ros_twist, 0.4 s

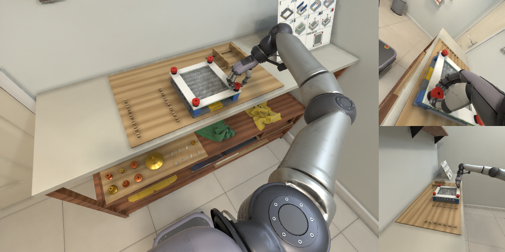R 472 -424 978, 0 0 -100, 32 95 0, 22, tips 13 21 104, 20 55 105, 5 56 105, -8 36 47. Base. Head -27 56. Camera 114 -35 1415, 51 -25 -83, -45 -89 0

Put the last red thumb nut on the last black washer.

twist: {linear: {x: 0.001, y: 0.000, z: -0.002}, angular: {x: -0.01, y: -0.02, z: -0.50}}
gripper: {position: 0.007}
thumb: {thumb_x: 0.000, thumb_y: 0.000, thumb_z: 0.000}
index: {index_x: 0.000, index_y: 0.000, index_z: 0.000}
middle: {middle_x: 0.000, middle_y: 0.000, middle_z: 0.000}
ring: {ring_x: 0.000, ring_y: 0.000, ring_z: 0.000}
cmd_vel: {linear: {x: 0.000, y: 0.000}, angular: {z: 0.000}}
head: {pan: 0.00, tilt: 0.00}
